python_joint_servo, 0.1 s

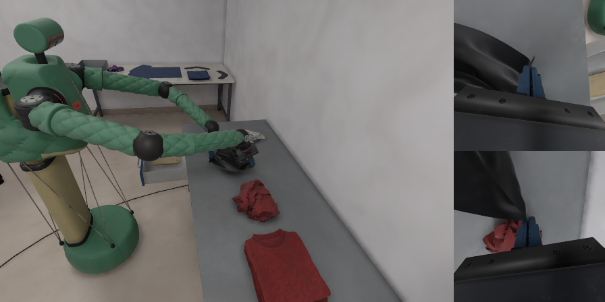R joints 89 35 -105 66 79 -53 128, 1074 -312 988, 44 0 -90, 90 0 44, 2. L joints 77 11 -92 73 78 -82 116, 862 -124 923, 0 -1 -100, -80 61 -1, 2. Torso joints 784. Base. Camera 655 -1284 1814, 21 78 -58, 97 -22 5
right.servo_j([1.551, 0.610, -1.841, 1.152, 1.383, -0.919, 2.235])
right.gripper.move(0.002)
left.servo_j([1.349, 0.186, -1.601, 1.279, 1.370, -1.427, 2.031])
left.gripper.move(0.002)
torso.move(0.784)
base.move(0.000, 0.000, 0.000)

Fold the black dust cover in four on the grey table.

right.servo_j([1.603, 0.638, -1.853, 1.211, 1.437, -0.990, 2.232])
right.gripper.move(0.000)
left.servo_j([1.390, 0.234, -1.599, 1.346, 1.404, -1.459, 1.957])
left.gripper.move(0.003)
